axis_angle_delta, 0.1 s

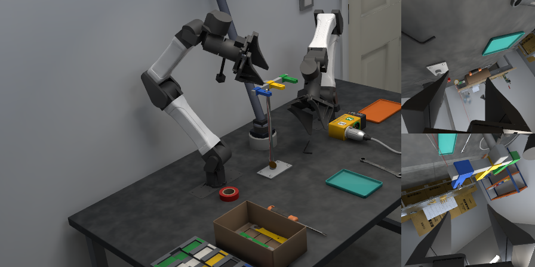R 205 -196 377, 73 54 -42, -47 84 26, 75. L 224 35 108, 36 -66 -66, 87 -1 49, 75. Camera 1436 -1501 1056, -69 58 -43, 68 73 -11

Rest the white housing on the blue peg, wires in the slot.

right position: 0.0 0.1 0.9; rotation: -0.37 0.75 0.55 0.6
left position: 0.0 0.0 0.0
